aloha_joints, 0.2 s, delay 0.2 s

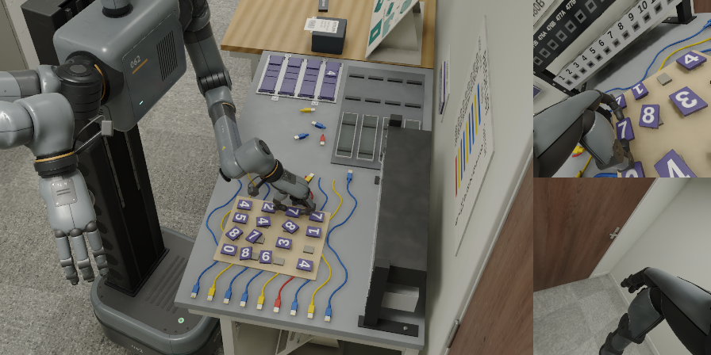R joints 83 144 -68 113 -84 76 -142, 359 -518 482, 0 0 -100, 71 -71 0, 96, tips 17 -13 122, 29 106 123, 6 107 125, -18 107 121. L joints 5 13 -50 99 -24 -83 76, 472 53 15, 0 0 -100, -92 -38 0, 19, tips 17 -22 108, 26 -70 110, 6 -44 75, -13 -40 66. Torso joints 731. Base. Camera 902 -933 1296, -31 61 -73, 89 45 -1
[0.091, 0.220, -0.874, 1.723, -0.418, -1.444, 1.332, 0.20, 0.017, -0.022, 0.108, 0.026, -0.070, 0.110, 0.006, -0.044, 0.075, -0.013, -0.040, 0.066, 1.442, 2.513, -1.186, 1.979, -1.475, 1.331, -2.486, 1.00, 0.017, -0.013, 0.122, 0.029, 0.106, 0.123, 0.006, 0.107, 0.125, -0.018, 0.107, 0.121, 0.731, 0.000, 0.000, 0.000]

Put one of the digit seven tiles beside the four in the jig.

[0.090, 0.220, -0.873, 1.729, -0.417, -1.449, 1.328, 0.04, 0.018, -0.024, 0.107, 0.026, -0.066, 0.108, 0.006, -0.044, 0.072, -0.013, -0.040, 0.063, 1.442, 2.512, -1.186, 1.979, -1.475, 1.331, -2.486, 1.00, 0.017, -0.013, 0.122, 0.029, 0.106, 0.124, 0.006, 0.107, 0.125, -0.018, 0.107, 0.121, 0.731, 0.000, 0.000, 0.000]
